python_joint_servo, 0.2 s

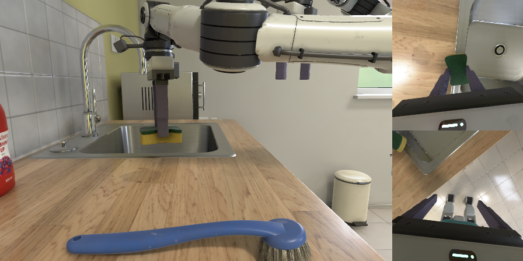R joints 126 0 -90 78 -55 97 -100, 367 68 1104, 0 0 -100, 0 -100 0, 128. L joints 92 46 -74 68 -95 108 -99, 550 369 975, -1 0 -100, 86 -50 -1, 47. Torso joints 309. Camera 50 750 1085, 70 -70 -18, -71 -71 -1
right.servo_j([2.201, 0.001, -1.574, 1.367, -0.951, 1.688, -1.739])
right.gripper.move(0.128)
left.servo_j([1.611, 0.811, -1.290, 1.190, -1.664, 1.877, -1.731])
left.gripper.move(0.047)
torso.move(0.309)

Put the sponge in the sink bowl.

right.servo_j([2.199, 0.001, -1.574, 1.368, -0.952, 1.687, -1.738])
left.servo_j([1.610, 0.788, -1.289, 1.177, -1.668, 1.870, -1.720])
left.gripper.move(0.046)
